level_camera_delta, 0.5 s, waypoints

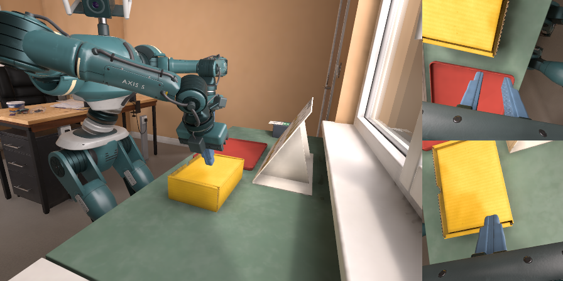R 4 234 574, 19 86 47, 91 1 -40, 0. L -12 216 847, 0 100 -1, -91 0 42, 31. Base. Camera 380, 1 30 95, 100 -3 0

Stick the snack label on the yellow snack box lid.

R499500500500500500501 L500501500500500500500 B500559500
